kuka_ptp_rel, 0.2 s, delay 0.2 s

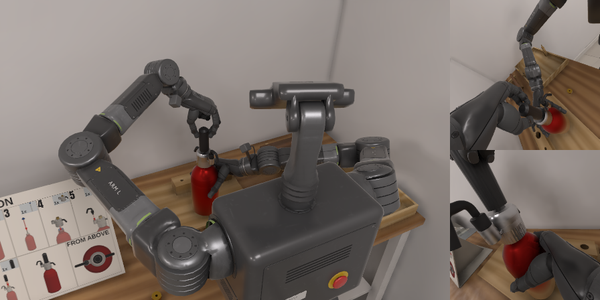R joints 60 45 -83 109 44 -20 91, 454 2 121, -11 83 -55, 99 14 1, 89, tips 14 -2 125, 21 106 122, 4 98 127, -13 100 123, -28 99 105. L joints 98 22 -79 79 119 -78 -43, 460 -6 313, 1 1 -100, 20 98 1, 21, tips 14 -29 124, 23 -66 125, 5 -64 125, -10 -43 56, -22 -42 51. Torso joints 363. Base. Camera -443 359 1002, 71 -34 -61, -43 -90 1

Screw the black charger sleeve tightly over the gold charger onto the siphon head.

R: PTP_REL {A1 -0.09, A2 -0.05, A3 0.07, A4 0.03, A5 -0.15, A6 -0.09, A7 0.07}
R: GRIP(74.1)
L: PTP_REL {A1 0.97, A2 -5.42, A3 -1.14, A4 -8.58, A5 1.32, A6 -9.47, A7 -14.44}
L: GRIP(5.6)
